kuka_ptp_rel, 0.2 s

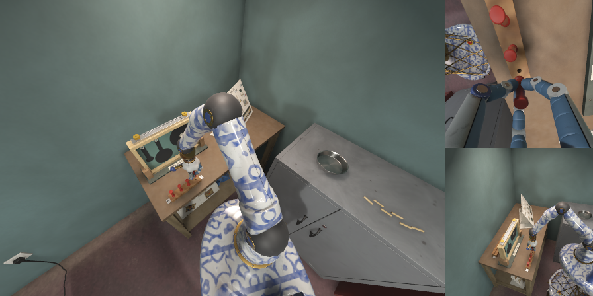R joints -13 42 17 110 -22 31 62, 448 198 91, -1 0 -100, 96 -29 -1, 7, tips 0 -10 145, 11 6 145, -11 6 145. Torso joints 576. Base. Camera 14 134 834, 61 -14 -78, -22 -97 0

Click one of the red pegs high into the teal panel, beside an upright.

PTP_REL {A1 -4.46, A2 -3.78, A3 -3.65, A4 4.18, A5 -3.30, A6 -7.60, A7 3.97}
GRIP(18.1)
